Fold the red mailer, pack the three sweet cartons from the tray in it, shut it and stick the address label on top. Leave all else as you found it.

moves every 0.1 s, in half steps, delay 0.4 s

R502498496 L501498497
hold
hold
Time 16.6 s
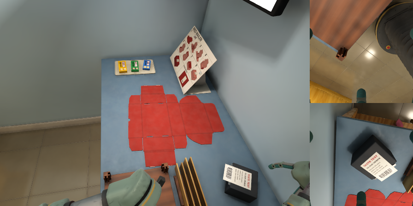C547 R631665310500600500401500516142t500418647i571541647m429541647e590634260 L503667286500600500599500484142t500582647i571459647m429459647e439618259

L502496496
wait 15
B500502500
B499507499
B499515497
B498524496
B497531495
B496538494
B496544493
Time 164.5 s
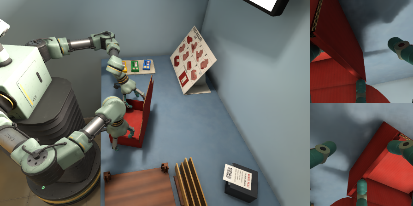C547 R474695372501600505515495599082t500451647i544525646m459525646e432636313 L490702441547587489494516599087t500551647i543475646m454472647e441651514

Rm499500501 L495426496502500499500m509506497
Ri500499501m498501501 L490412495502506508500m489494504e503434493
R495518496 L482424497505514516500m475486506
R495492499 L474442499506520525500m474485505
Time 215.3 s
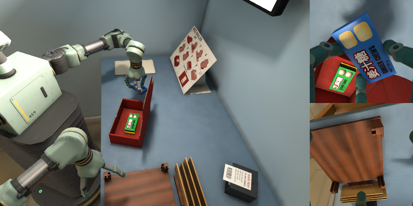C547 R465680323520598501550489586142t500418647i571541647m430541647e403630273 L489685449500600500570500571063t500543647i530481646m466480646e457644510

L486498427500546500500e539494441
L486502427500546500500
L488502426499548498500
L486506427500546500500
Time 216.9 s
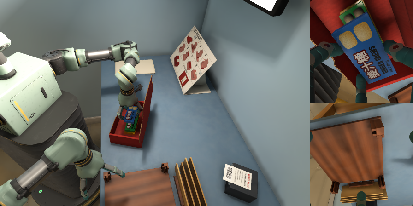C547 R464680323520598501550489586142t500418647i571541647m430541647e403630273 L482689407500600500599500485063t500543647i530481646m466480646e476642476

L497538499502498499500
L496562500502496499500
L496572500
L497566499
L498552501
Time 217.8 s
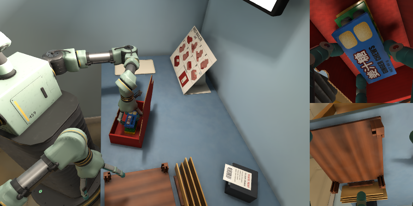C547 R465680323520598501550489586142t500418647i571541647m430541647e403630273 L481702407500600500599500487063t500543647i530481646m466480646e476651477

Lt500504500i504499500m496499500
Lt500508500i512495500m491496500
L498498501t500510499i514493500m490495500
Lt500505500i511495501
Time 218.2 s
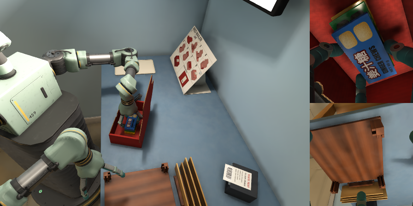C547 R464680323520598501550489586142t500418647i571541647m430541647e403630273 L481705407500600500599500487065t500545647i531480646m466479646e476653477

Lt500501500i506497500
hold
L498482501t500499500m499499501
L498454501
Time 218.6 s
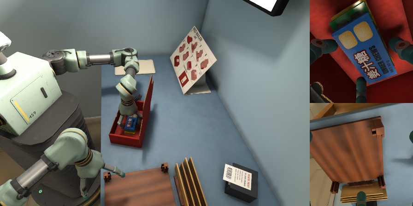C547 R465680323520598501550489586142t500418647i571541647m430541647e403630273 L481705407500600500599500487086t500554646i542475646m457475646e476653477

L498428501
L497416499
R502496508499492498500t500509500i493496500m507496500 L486428520495496499500t500492500i493505500m507504500
R510492520495478496500t500513500i490494500m511494500 L466454556486488497500t500488500i490506500m510506500
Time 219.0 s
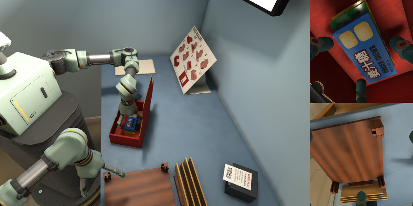C547 R465680323520598501550489586142t500418647i571541647m430541647e403630273 L481703407500600500599500487091t500554647i546473646m454473647e476651477

R515490533491466494500t500512500i490494500m510494500 L450480591478478495500t500488500i490506500m510506500
R519488542489460493500t500508500i491495500m509494500 L445492610473474493500t500489500i490506500m510506500
R520488544489458493500t500506500i491495500m510494500 L469484608473474493500t500496499i495503499m505503499
R520488541489456493500t500505500i491495500m510494500 L512466596473474491500t500497500i498501500m503502500
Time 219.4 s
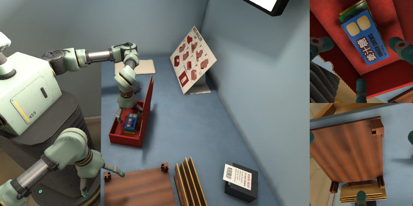C547 R465680323520598502548489587138t500423647i567538647m433539647e403630273 L481692408501600499599499488084t500550647i543475646m457475647e476645477

R520488537490456492500t500505500i491495500m510495500 L551452584475474490500t500498500i498501500m503502500
R519490535490456492500t500507500i491495500m510495500 L573444577474474488500t500494499i494504499m507504499
R519490535492456491500t500508500i490495500m510494500 L577442577476474487500t500499500i498501500m502501500
R518488538492456491500t500508500i490494500m510494500 L578440579476474487500m499500500
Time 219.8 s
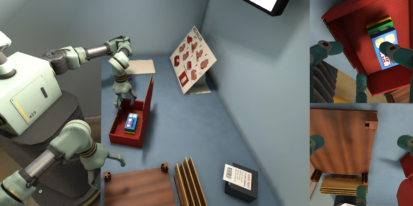C547 R469678331524597501523494597108t500435647i553531647m448530647e408627278 L475689428507598482600494505060t500538646i533481646m467481646e461649505

R518488538493458488500t500508500i490494500m510494500 L577440580476474484500
R518488538494458487500t500508500i490494500m510494500 L576440578476472484500
R520488537494458487500t500508500i495497500m505497500 L562450563482478485500
R520488537495456489500t500511500i495497500m504498500 L537468538489486490500
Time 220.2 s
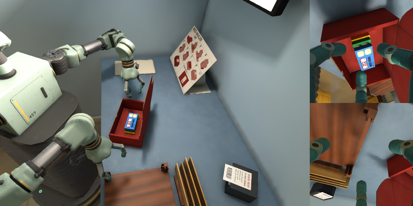C547 R473676337528596502496499600085t500444647i542525647m459524647e412626282 L488679441517594469597489522054t500535646i530483646m470483646e448647518

R520488537497456488500t500512500
R519490535497456488500t500504499i493496498m507496498e513500513 L501496502499498498500
R519490535497458488500t500513496i480489493m519489493
R519488535499458487500t500504499i495497499m504498499
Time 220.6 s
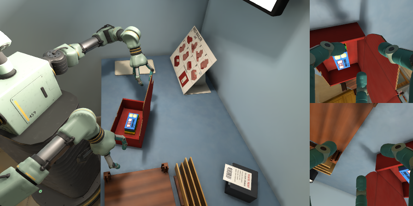C547 R477675343534594506474503597067t500453647i534520647m467519647e414625284 L500671451528588462593486535056t500536646i531482646m469482646e442646523

R520488537499458487500t500502501i505503502m494503502
R520488537501456486500t500497502i511506503
R520488537501456486500
R519488535502456487500
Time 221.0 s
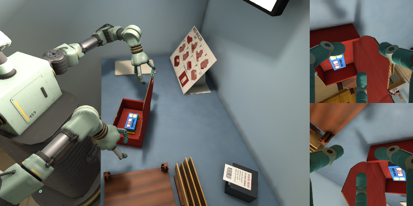C547 R481673351538592514448508585037t500467645i521512643m480512643e416625287 L501671452530587461592485537056t500536646i531482646m469482646e440645524

R515490528503464489500
R508494516
hold
hold
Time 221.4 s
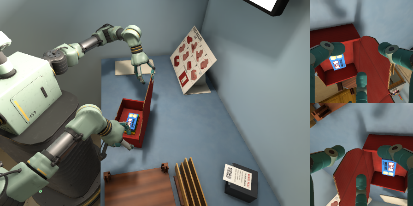C547 R485671357540588524429513569055t500464647i531518646m469518647e418627288 L501671452530587461592485537056t500536646i531482646m469482646e440646524

R497496499
hold
R515496498496496498500 L513496494502504499500
R546496498493488497500 L544496487504512495500
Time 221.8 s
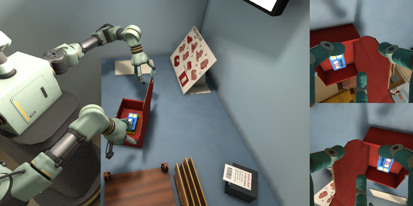C547 R487671360540587529423515562056t500464647i531518646m469518647e419628289 L501671452530587461592485537056t500536646i531482646m469482646e440646524

R562496506492488495500 L559496474504512495500
R558498526499494498500 L551498457502506496500
R535500546503506501500 L523498442498494501500
R513500564508516505500 L498496431496486505500
R500498561510524505500 L483496438492476510500
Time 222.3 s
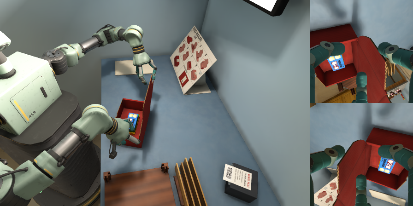C547 R491670360540587528421517559056t500464647i531518646m469518647e420628290 L505670451529587461593483533056t500536646i531482646m469482646e443646523

R493500542514530508500 L481498460489470513500
R488502519516536511500 L482502483488464514500
R485502507517538513500 L484502493486462516500
R486500504517538513500 L485500495486462516500
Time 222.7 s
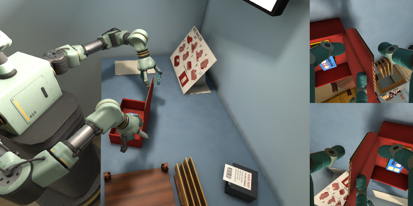C547 R498671368539587529423515562056t500464647i531518646m469518647e426628298 L509671441529587461592485536056t500536646i531482646m469482646e451647516

R486500504517538513500 L485500495487462517500
R487500506517538513500 L485500495487462517500
R485500507517538513500 L484500493487462517500
R486500508517538513500 L484500493487462517500t500499500
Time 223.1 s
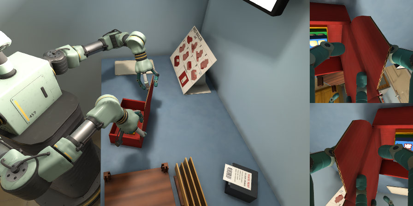C547 R496671372540587528439502579056t500464647i531518646m469518647e428630301 L506671438530587461582498557056t500536646i531482646m469482646e453648514

R486500508519540512500 L484500493487462517500
R486500508519540512500m498498499 L484500493487460517500
R487500510517540513500m498497499 L486500492487460517500
R489500509517540513500 L487498489485460518500t500498500
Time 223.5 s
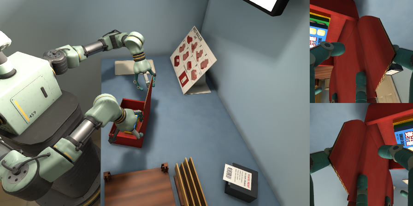C547 R495672373540587528455491589056t500464647i531518646m470520647e428631301 L504672437530587461569509572056t500537647i531482646m469481646e453649514

R489498513517540513500m496496500 L486498488485460518500m498503500
R490498515520540514500 L486498485485460518500
R490498518518538515500t500502499 L486498481487460517500
R494498520518538515500m496497501 L486496478487462517500t500497499m497503500
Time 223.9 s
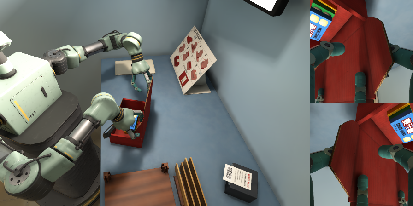C547 R493672375540587528481478596056t500463647i531518646m471520646e429633302 L502672436530587461547522586057t500537647i531482646m470480646e453650514

R494498525518540515500m496497501 L487496475487462517500
R495498531517538513500t500502500 L486496469487464517500m498502501
R498496539516534511500 L486496462488466514500
R499496536512524509500t500503500 L489496462490474511500t500498500m499499501
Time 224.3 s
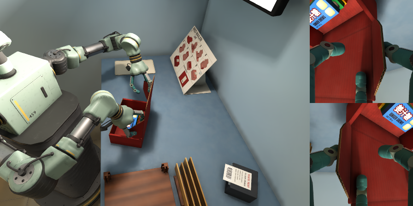C547 R492672377540587528501468595056t500463647i531518646m470518646e430634303 L500672434530587461526532591056t500537647i531482646m470482646e454651513

R498498524508514505500m497502501
hold
R498498504m497503501 Lm500498500
Rm498504500
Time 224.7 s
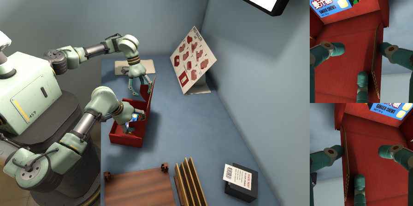C547 R492672383540587528526460588056t500463647i531518646m468514646e433636308 L498672428530587461501540592056t500536646i531482646m468484647e458653508

L496498498
R498498492496492498500m499504500 L500498507502506499500m501499500
R496498474491480494500 L503498524506518494500
R499498463487470489500t500501500m499503500 L507498535509528488500
R499498463486466488500m500501500 L506500534511534484500
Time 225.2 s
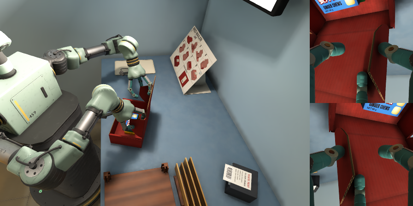C547 R492672385540587528529459586056t500464647i531518646m468516647e433636309 L498672427530587461499541591056t500536647i531482646m468482647e459653508

R500498469486464488500m501499500 L508500525513534483500
R501498474484464489500 L507498519514534484500t500499500
R503498477484464489500 L509496518514534484500m500500499
R504498479484466489500m501499500 L507496515512536486500
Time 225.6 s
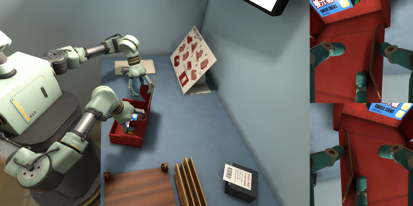C547 R492672382540587528520462590057t500465646i531518646m467519647e432635306 L499672430529587461508539592056t500535647i531482646m469482647e457652510

R503498482486466488500t500499500 L507498515511536484500t500501500
R504496484486466488500 L506498510511536484500
R499474487487472489500 L503474512511528487500
R489434486491482494500 L494434513506518491500
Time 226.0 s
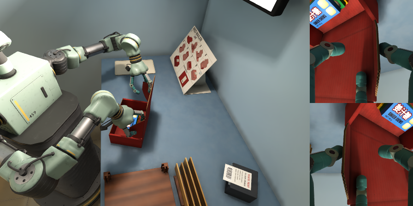C547 R492672377540587529495471596056t500465647i531518646m468519647e430634302 L501672434530587461532529590055t500535647i531482646m469482647e454651513

R482410483498496501500 L487408517501504502500
R480410482507508512500 L484410519497492514500
R481428481512516523500 L486428520495484526500
R486444481516520530500 L491444520494480532500
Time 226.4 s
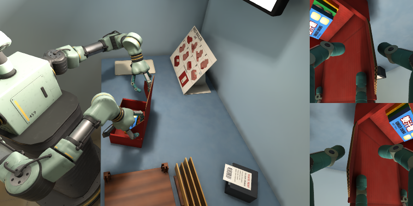C547 R493670374540587529476480595056t500464647i531518646m469518647e428630301 L502670437530587461552520583056t500536647i531482646m469482646e453649514

R486454481518520534500 L493454519492478537500
R486456481518522534500 L491456520492478537500
R484458482518522534500 L488456519492478537500
R484456482518522534500 L488456519492478537500
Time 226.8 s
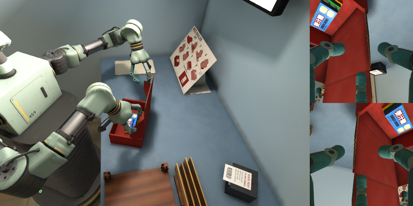C547 R490658372536588530479476595056t500464647i531518646m469518647e427624301 L500658440525588461548524584056t500536647i531482646m469482646e455644513

R496476479514510527500 L491456508497480530500t500491500i493504500m507504500
R518508472507490515500 L495454489509486518500t500488500i490506500m510506500
R539540467500472504500 L496452470518494506500t500488500i490506500m510506500
R548556464498462497500 L497450460523498500500t500488500i490506500m510506500
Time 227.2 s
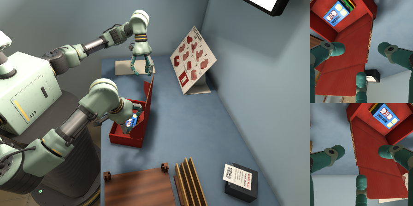C547 R488649368521591537500463593056t500464647i531518646m469518647e426619302 L499649444509591459528537588056t500536647i531482646m469482646e457638509

R551560464497458495500 L497452457524498497500t500489500i490506500m510506500
R550558467496456493500 L499454456524498497500t500495500i492505500m509505500e518422445
R540546473497464495500 L502462454525498499500t500496500i496502500m504503500e515420440
R523526484 L508470451525498499500t500497499i498501499m502501499e513422436
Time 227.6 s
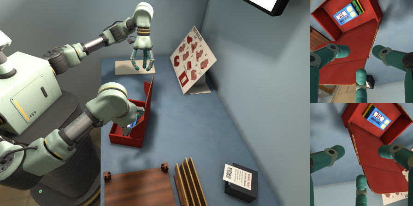C547 R490650365511591541500459591056t500464647i531518646m469518647e427620304 L498643443502593462517537591036t500525647i523487646m477486646e460632505

L513480445525498499500t500491496i492505495m508505495e516432427
R498500497499498498500 L516486439525498499500t500497498i496502498m504502498e518440419
L520492436524500502500t500495497i492505496m508505496e517444412
L522494435524500502500t500493497i490506495m511506495e516448406
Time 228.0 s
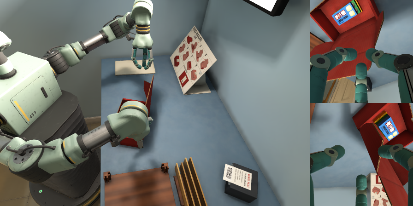C547 R499661359502591541476460589056t500464647i531518646m469518647e433624312 L499635435503597478516522596015t500515647i514492647m486492647e463617493

L523496437524500502500i490506494m510506494
R496498500 L523496437523498500500t500497499i495503498m505503498
L523496437523498500500t500506503i506496504m494496504e506458391
L522496435523500500500e502460384
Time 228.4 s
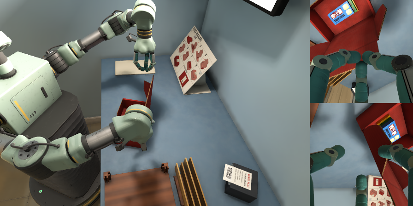C547 R500662358502591541474461588056t500464647i531518646m469518647e433624313 L502633427503600491515509598003t500510644i508495644m492495644e465609483

L517496447521500499500
L508496467
hold
hold
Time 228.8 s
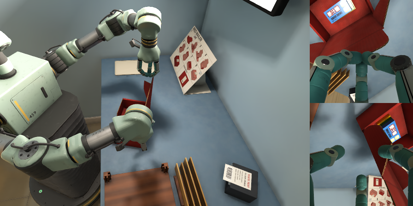C547 R500662358502591541474461588056t500464647i531518646m469518647e433624313 L507633415502600507515493599004t500511645i508496645m492496645e466598462

hold
hold
hold
R493498497 L497500499
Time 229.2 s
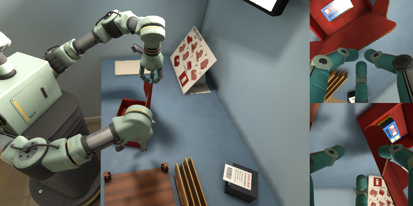C547 R500662358502591541474461588056t500464647i531518646m469518647e433624313 L508633410502599514515486598011t500514647i512493647m488493647e466596455

L497500499
hold
hold
L491520501
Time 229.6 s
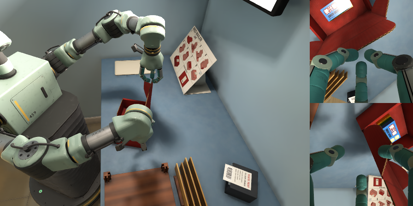C547 R500662358502591541474461588056t500464647i531518646m469518647e433624313 L509633410502599514515486598011t500514647i512493647m488493647e466596455

L482540501500502500500
L458544507500502496500
R497500499 L437530508498502489500
L434518510498500485500
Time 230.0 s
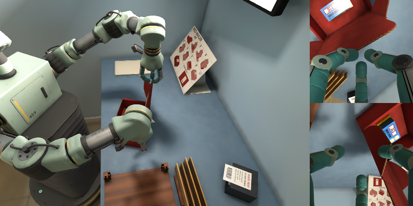C547 R500662358502591541474461588056t500464647i531518646m469518647e433624312 L509633410502599514515486598011t500514647i512493647m488493647e466596455

L443520507497500483500
L456526505497500480500
L463532504497500480500
L461540505496500479500t500502502
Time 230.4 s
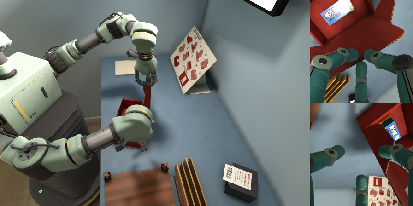C547 R500662358502591541474461588056t500464647i531518646m469518647e433624312 L500640412508599513515486598011t500513646i512493647m488493647e468602465

L461546505495500477500
L465556505494500475500m500499500
L473558502495500473500
R496496500 L480564503495500473500t500502501m502498499
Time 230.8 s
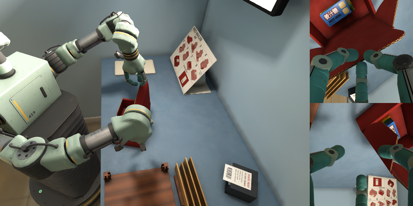C547 R499662358503591541473461588056t500464647i531518646m469518647e433624313 L493642413521597511513486598011t500513645i512493647m488494647e468605472

L485572502497500472500t500502501m503498499
L492576495497500472500t500502501m504498500e513538506
L498576489497500469500m504498500
L506568487496502467500m505497500
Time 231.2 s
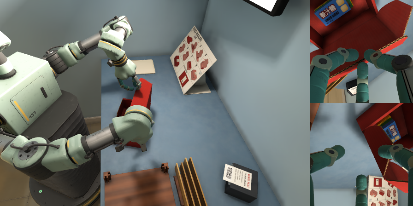C547 R500662358502591541474461588056t500464647i531518646m469518647e433624313 L489650413534594509511487599013t500513647i512493647m485494647e469610476

L508554490496502470500
L503510498499502491500t500499499
L497464507503500517500t500502499i503498500m496494502
L495422508505500535500t500511499i510494500m486489502
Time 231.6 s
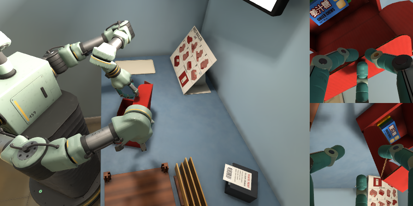C547 R500662358502591541474461588056t500464647i531518646m469518647e433624312 L489663412553585506508488599011t500515648i512493647m490495645e472618477

L498404508505500544500t500519500i517490500m475485501
L507394512504500542500t500518500i517490500m473484499
L518394522505500539500t500512500m481491499
L528408539501504532500t500506500m495500500
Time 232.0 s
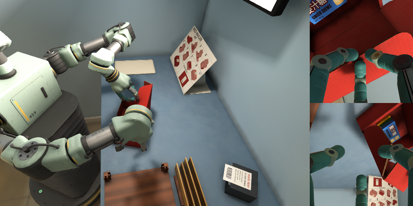C547 R500662358502591541474461588056t500464647i531518646m469518647e433624312 L489663413553585506508487599013t500516647i513493647m490492646e472618477

L534428559495510526500t500502500i502499500m503504501
L537460576485518518500m505504501
L537484588476524510500
L537504592471528506500
